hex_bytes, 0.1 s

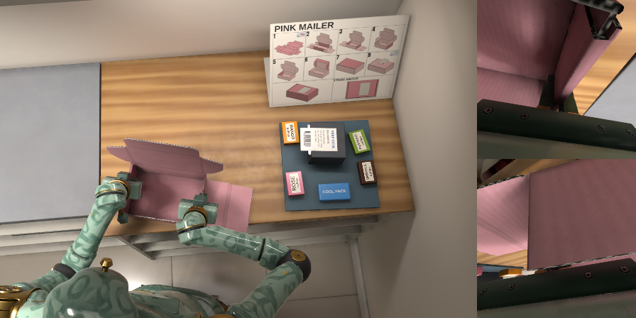R -103 1428 342, 8 78 62, -99 -1 14, 2. L -327 1418 392, 5 88 47, -99 -2 14, 9. Base. Camera 2306, 1 95 31, 100 -1 0

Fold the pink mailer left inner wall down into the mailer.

800800800800800800FFF80080180080C7FC817ECA800800800
